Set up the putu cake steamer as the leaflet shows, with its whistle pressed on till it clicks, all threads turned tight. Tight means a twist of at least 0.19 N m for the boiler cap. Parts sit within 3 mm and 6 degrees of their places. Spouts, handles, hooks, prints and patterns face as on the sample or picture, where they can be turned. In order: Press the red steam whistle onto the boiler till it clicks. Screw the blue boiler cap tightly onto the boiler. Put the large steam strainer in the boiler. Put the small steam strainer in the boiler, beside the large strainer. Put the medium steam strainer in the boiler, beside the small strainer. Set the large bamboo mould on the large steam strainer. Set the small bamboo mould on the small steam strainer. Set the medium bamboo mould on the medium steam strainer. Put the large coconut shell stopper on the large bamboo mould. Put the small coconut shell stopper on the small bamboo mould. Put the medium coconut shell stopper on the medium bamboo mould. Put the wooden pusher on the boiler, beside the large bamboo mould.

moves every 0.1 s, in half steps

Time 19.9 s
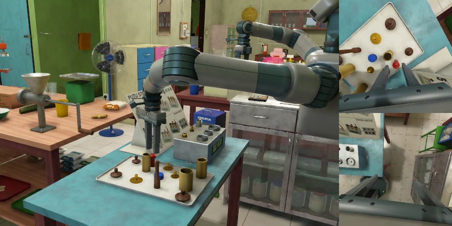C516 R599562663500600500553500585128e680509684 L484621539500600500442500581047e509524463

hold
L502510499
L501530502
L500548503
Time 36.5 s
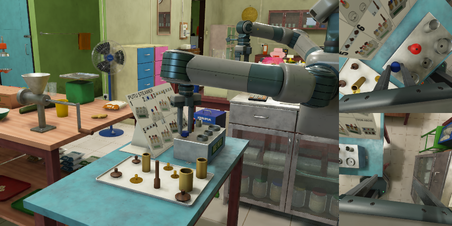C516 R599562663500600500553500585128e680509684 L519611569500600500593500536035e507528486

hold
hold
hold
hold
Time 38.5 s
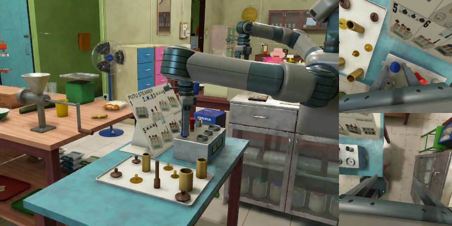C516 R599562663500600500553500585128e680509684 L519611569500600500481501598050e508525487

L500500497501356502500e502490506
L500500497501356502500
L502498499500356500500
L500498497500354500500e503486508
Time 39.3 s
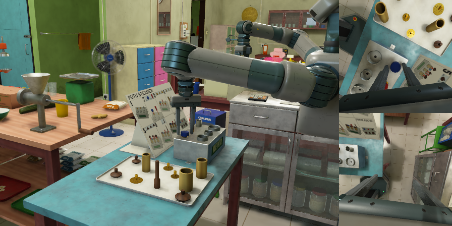C516 R599562663500600500553500585128e680509684 L519612569500600500404500474050e509521487

L502498499500356500500
L500498497498354501500
L500500497498354501500
L500498497498354501500e505482509
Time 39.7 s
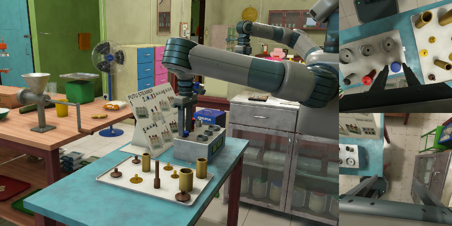C516 R599562663500600500553500585128e680509684 L519612569500600499454500411050e509519488

L500498497501356502500
L502498499501356502500
L502500499501356502500e505484509
L500500497500354500500
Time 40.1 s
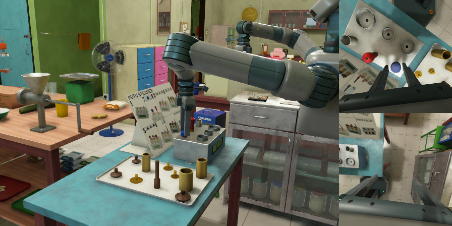C516 R599562663500600500553500585128e680509684 L519612569500600500534500406050e510515489

L500498497500354500500
L502498496500380500500e506482511
L503498498500424500500
L502498499
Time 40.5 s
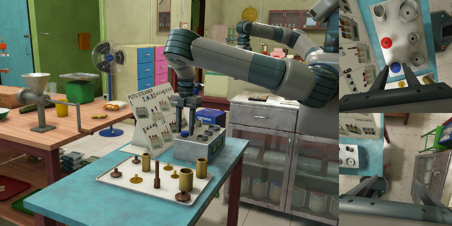C516 R599562663500600500553500585128e680509684 L519612569500600500586500449050e511512490

hold
hold
hold
L500498497500500500475
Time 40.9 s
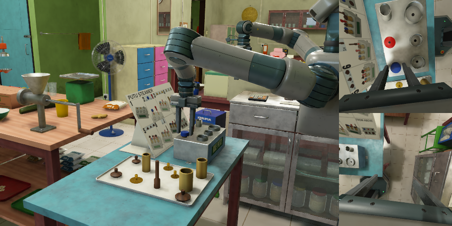C516 R599562663500600500553500585128e680509684 L519612569500600500589500454050e511512490

hold
hold
hold
L500498497500508500500
L500498497500546500500
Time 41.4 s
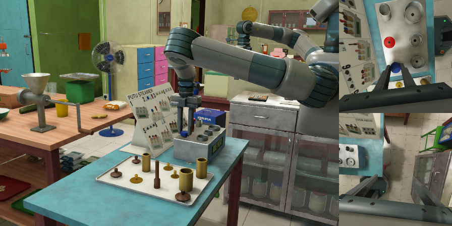C516 R599562663500600500553500585128e680509684 L519612569500600500589500454035e511512490

L500498497500590500500
L500498497500622500500
L499498498500636500500e495520496
L499498498500642500500
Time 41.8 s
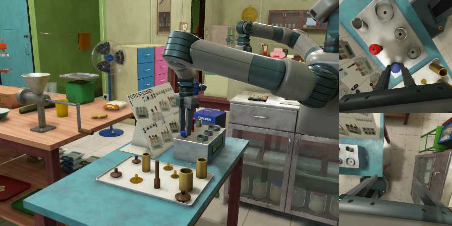C516 R599562663500600500553500585128e680509684 L519612569500600500548500412035e510515489

L499500498500644500500
L499500498500646500500
L499500498500646500500e496520501
L500500500500646500500
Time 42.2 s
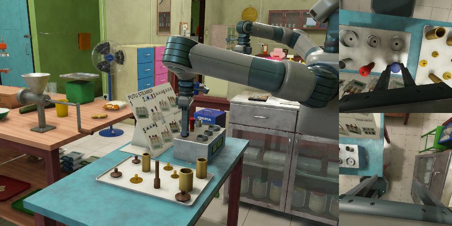C516 R599562663500600500553500585128e680509684 L519612568500600500468500405035e509518488

L498500501500646500500
L498500501500646500500e497516502
L498500501500646500500
L498500501500644500500
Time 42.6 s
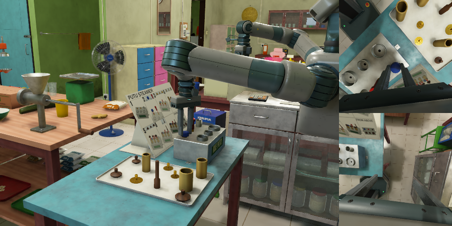C516 R599562663500600500553500585128e680509684 L519612568500600500409500459035e509520487

L500500503500644500500
L501500502502646499500e497516500
L501500502502646499500
L501500502502646499500
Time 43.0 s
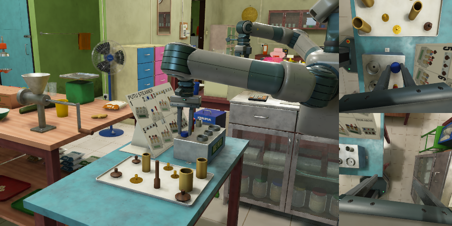C516 R599562663500600500553500585128e680509684 L519612568500600499404500529035e508523487

L501500502502646499500
L501500502502646499500e498512501
L503500500502646499500
L503500500500644497500
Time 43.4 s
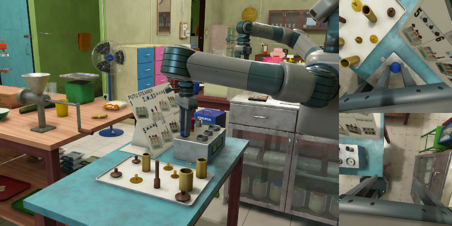C516 R599562663500600500553500585128e680509684 L518612568499600500466500594035e508525486

L503500500499644498500
L503500500499646498500e498512504
L503500500500646500500
L503500500500646500500
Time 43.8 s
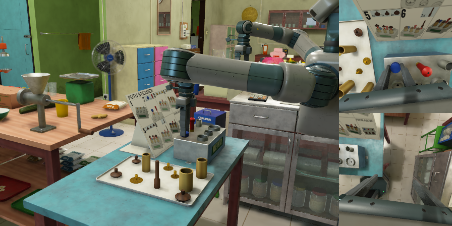C516 R599562663500600500553500585128e680509684 L518612569500600500546500589035e508527486

L503500500500646500500
L502500499499646498500e498512501
L502500499500638500500
L502500499500598500500
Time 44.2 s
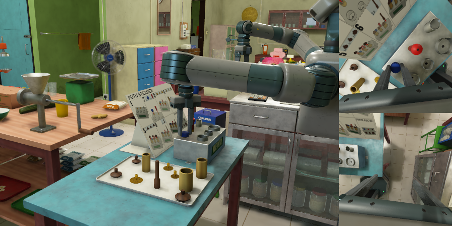C516 R599562663500600500553500585128e680509684 L519612569500600500596500527035e507529486

L502498499500554500500
L502498499500522500500
hold
hold
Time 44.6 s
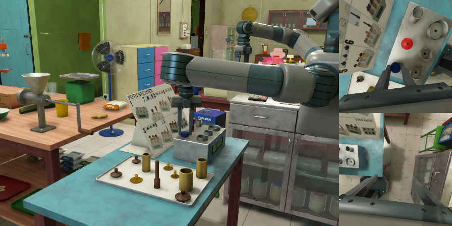C516 R599562663500600500553500585128e680509684 L519612569500600500600500503035e507529486

hold
hold
L500498497500500500515
hold
hold
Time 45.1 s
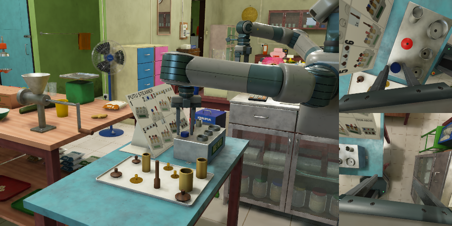C516 R599562663500600500553500585128e680509684 L519612569500600500600500503050e507529486

hold
L502500499500476500500
L502500499500436500500e501494504
L502498499500398500500
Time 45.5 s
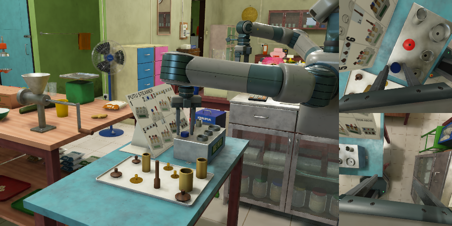C516 R599562663500600500553500585128e680509684 L519613569500600500599500516050e507529486

L500498497500376500500
L500498497500368500500e501494504
L500500497500366500500
L500498497500364500500
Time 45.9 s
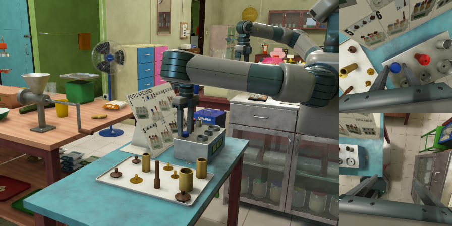C516 R599562663500600500553500585128e680509684 L519612569500600499564501577050e507527487

L502498499500364500500e501490502
L502498499501364502500
L502498499501364502500
L502498496500364500500
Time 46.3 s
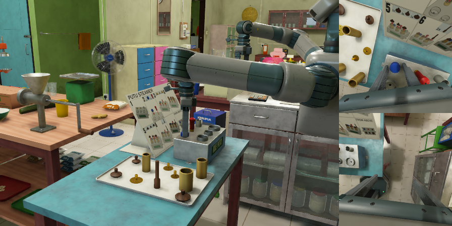C516 R599562663500600500553500585128e680509684 L519612569500600499492501600050e508526487

L500498497502364499500e501492502
L500498497500364500500
L500498497501364502500
L500500497500364500500e502490506
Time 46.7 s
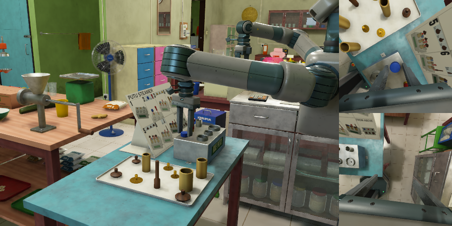C516 R599562663500600500553500585128e680509684 L519612569500600499431501573050e508524487

L500498497500364500500
L502498499500364500500
L502498499501364502500
L502498499501364502500e502488503
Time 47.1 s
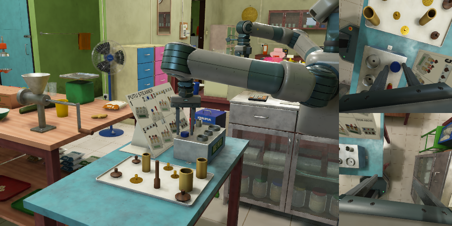C516 R599562663500600500553500585128e680509684 L519612569500600500400500494050e508522487

L500498497500364500500
L502498496500364500500
L500498497500364500500e503486508
L502498499500364500500
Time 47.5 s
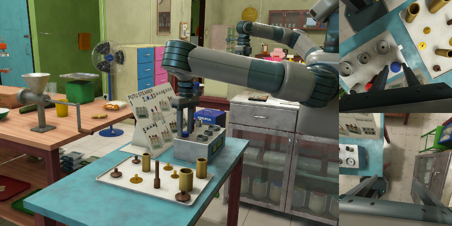C516 R599562663500600500553500585128e680509684 L519612569500600500432500426050e509520488

L502498499500364500500
L500500497500364500500
L500498497498364501500e505484509
L500498497500388500500
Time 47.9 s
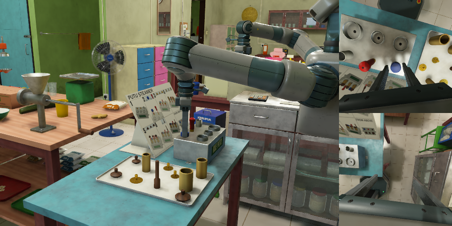C516 R599562663500600500553500585128e680509684 L519613569500600500503500400050e509518488

L502498499500428500500
hold
hold
L500498497
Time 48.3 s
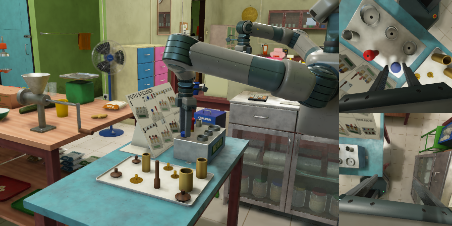C516 R599562663500600500553500585128e680509684 L519613569500600500534500406050e510516489

hold
L500498497500500500476
hold
hold
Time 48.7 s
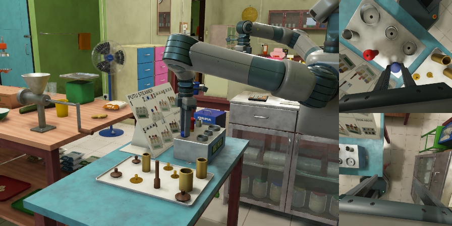C516 R599562663500600500553500585128e680509684 L519612568501600500534499406035e510516489

hold
L500498500501508502500
L500498500501542502500
L500498500501582502500
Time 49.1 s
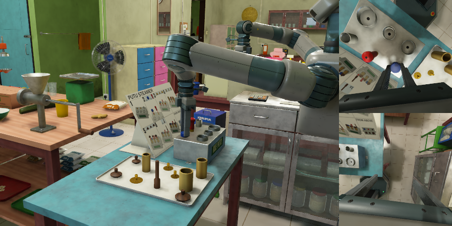C516 R599562663500600500553500585128e680509684 L519613568500600499523499403035e510517489

L500498500500614500500e497514502
L500498500500628500500
L500498500502634499500
L500498500502636499500e496518498
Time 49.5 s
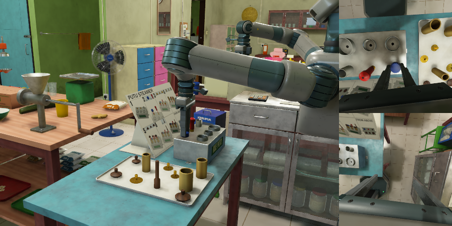C516 R599562663500600500553500585128e680509684 L519613568500600499454499411035e509519488

L500498500502636499500
L500498500503636500500
L500498500503636500500e498512501
L500498500502636499500
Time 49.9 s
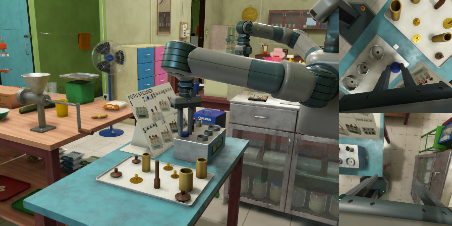C516 R599562663500600500553500585128e680509684 L519613568500600499405500468035e509521488

L500498500502634499500
L501498502502634499500
L501498502502636499500
L501498502500636497500e497514500
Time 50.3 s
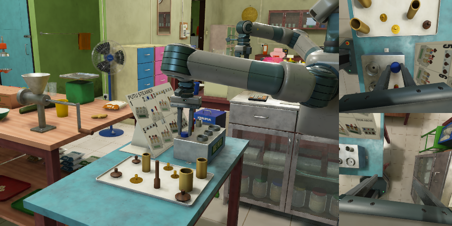C516 R599562663500600500553500585128e680509684 L519613568499600500409500542035e508523487

L501498502500636497500
L501498502500636497500
L500498500499636498500e498512501
L502498499499636498500
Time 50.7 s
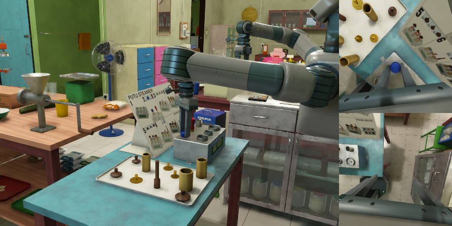C516 R599562663500600500553500585128e680509684 L519613568500600500463500593035e508525487

L502498499500636500500
L502498499500636500500e499510506
L502500499500636500500
L502500499500630500500
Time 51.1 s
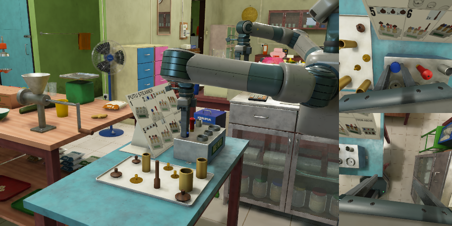C516 R599562663500600500553500585128e680509684 L519613568500600500535500594036e508527486

L500500500500596500500
L500500500500558500500
hold
hold
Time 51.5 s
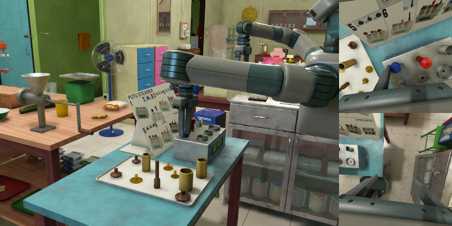C516 R599562663500600500553500585128e680509684 L518613569500600500564500577035e507528486

hold
hold
L503500498500544500500
L503500498500588500500e500504503
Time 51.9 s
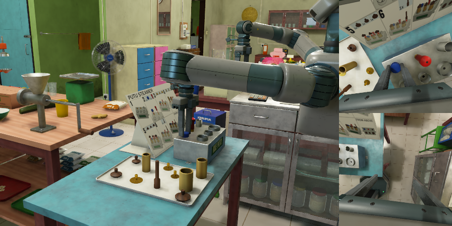C516 R599562663500600500553500585128e680509684 L519613569500600500572500569035e507528486

L502500499500622500500
L502500499500630500500
L502500499500598500500
hold
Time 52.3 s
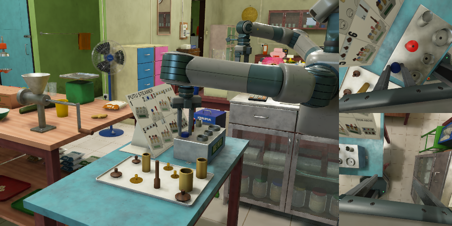C516 R599562663500600500553500585128e680509684 L519613569500600500599500516036e507529486

L502500499500526500500
hold
hold
hold
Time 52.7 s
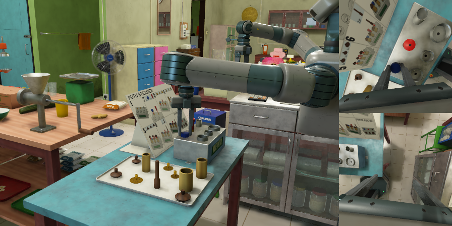C516 R599562663500600500553500585128e680509684 L519613569500600500599500510035e507529486

L500500497500504500515
hold
L500498497
hold
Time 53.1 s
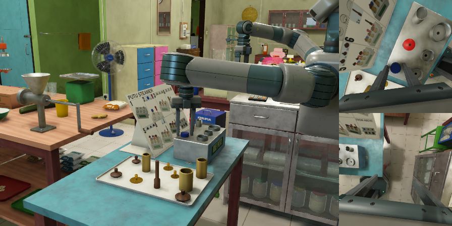C516 R599562663500600500553500585128e680509684 L519613569500600499600500509050e507529486

L500484497
L499460496500498500500
L486442478500488500500e503466475
L462434448500472500500e504460444
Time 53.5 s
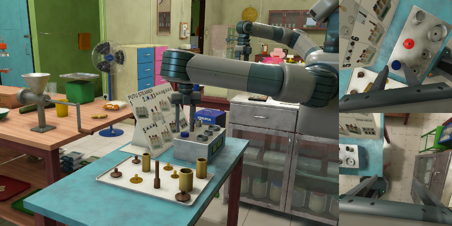C516 R599562663500600500553500585128e680509684 L517607567500600499599500512050e507527485

L439444418502458499500
L422464396500450500500
L414486387500444500500
L410500385500440500500
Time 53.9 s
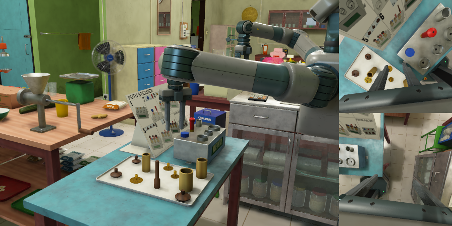C516 R599562663500600500553500585128e680509684 L505602551500600500592500540050e508523469

L410508385500438500500e514512401
L412514384500436500500e517510408
L413518385498434501500
L413524385498434501500
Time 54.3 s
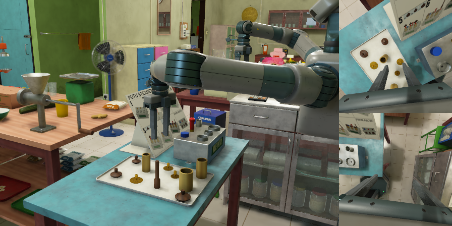C516 R599562663500600500553500585128e680509684 L490604533500600500571500570050e511525452

L415534388498436501500
L417548390498438501500
L422566401498440501500
L433586410498444501500
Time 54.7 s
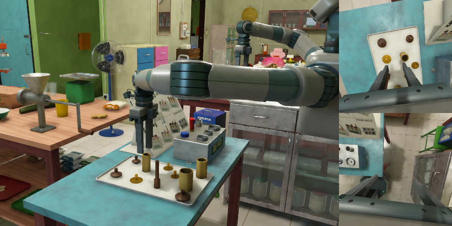C516 R599562663500600500553500585128e680509684 L478611517501600500546500589050e514531441

L450594433501452502500e504536482
L467592455501464502500e499532496
L484570477500476503500e498524501
L494540489e496522505
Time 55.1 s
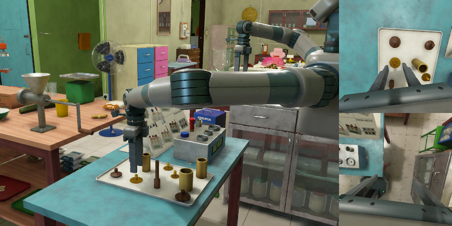C516 R599562663500600500553500585128e680509684 L471626508501600500524500597050e515536438

Le498512504
hold
hold
hold
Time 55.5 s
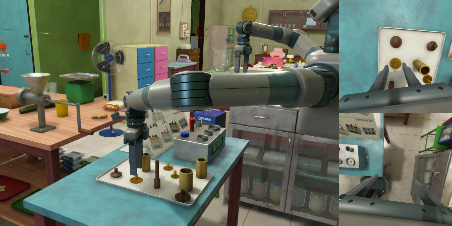C516 R599562663500600500553500585128e680509684 L471628508500600500522500598050e515538438

L502508499
L500520500
L502528499
L503526500
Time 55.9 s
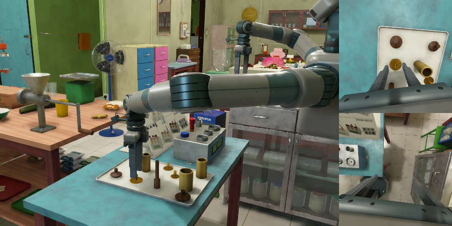C516 R599562663500600500553500585128e680509684 L471631508500600499522501598050e515539439

L503516500
hold
hold
hold
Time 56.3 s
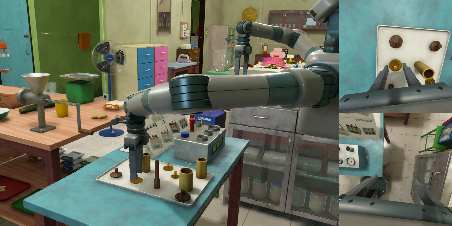C516 R599562663500600500553500585128e680509684 L471633508500600500522500598050e514540439

L502500499500500500460
L502498499500500500460
L502498499500500500472
hold
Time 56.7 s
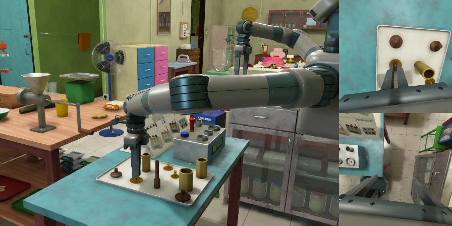C516 R599562663500600500553500585128e680509684 L471633508500600499522501598011e514540439

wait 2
L503494500
L503480500
L510462503
L534444511
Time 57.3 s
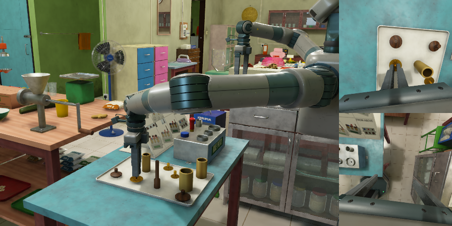C516 R599562663500600500553500585128e680509684 L471631508500600500522500598011e515539439

L566434520500498500500
L595436527e507468487
L613444534
L622450542500498497500
